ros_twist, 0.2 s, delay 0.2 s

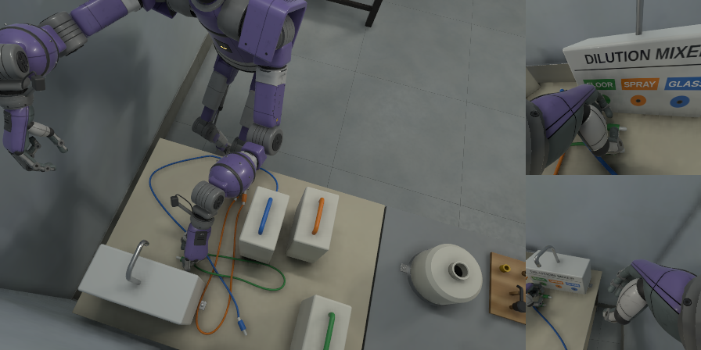R 650 -67 1107, -12 36 -92, 99 2 -12, 31, tips 15 24 124, 24 70 125, 6 70 125, -10 40 66. L 663 247 816, 29 -32 -90, -78 -62 -3, 11, tips 17 -28 106, 18 -65 107, 6 -43 74, -10 -40 66. Base. Camera 743 500 1840, -38 -16 -91, -50 87 5

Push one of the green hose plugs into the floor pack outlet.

right_twist: {linear: {x: 0.000, y: 0.000, z: 0.000}, angular: {x: 0.00, y: 0.00, z: 0.00}}
right_gripper: {position: 0.031}
right_thumb: {thumb_x: 0.000, thumb_y: 0.000, thumb_z: 0.000}
right_index: {index_x: 0.000, index_y: 0.000, index_z: 0.000}
right_middle: {middle_x: 0.000, middle_y: 0.000, middle_z: 0.000}
right_ring: {ring_x: 0.000, ring_y: 0.000, ring_z: 0.000}
left_twist: {linear: {x: 0.007, y: 0.013, z: -0.056}, angular: {x: 0.00, y: 0.00, z: 0.00}}
left_gripper: {position: 0.014}
left_thumb: {thumb_x: 0.000, thumb_y: 0.000, thumb_z: 0.000}
left_index: {index_x: 0.000, index_y: 0.000, index_z: 0.000}
left_middle: {middle_x: 0.000, middle_y: 0.000, middle_z: 0.000}
left_ring: {ring_x: 0.000, ring_y: 0.000, ring_z: 0.000}
cmd_vel: {linear: {x: 0.000, y: 0.000}, angular: {z: 0.00}}
